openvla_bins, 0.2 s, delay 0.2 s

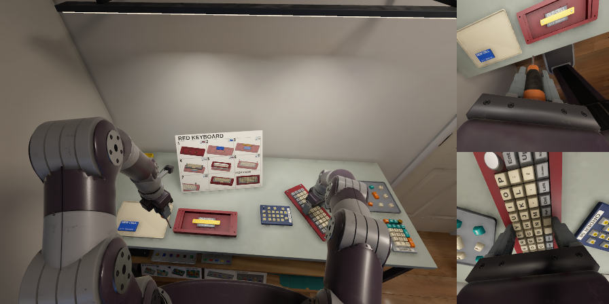R 396 265 974, 0 71 71, -90 31 -31, 74. L -228 206 717, 0 70 71, 84 39 -38, 30. Base. Head 4 45. Camera 1769, 0 -70 -71

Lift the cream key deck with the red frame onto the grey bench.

128 127 128 128 128 128 175 128 128 128 128 128 128 0 128 128 128 128 128
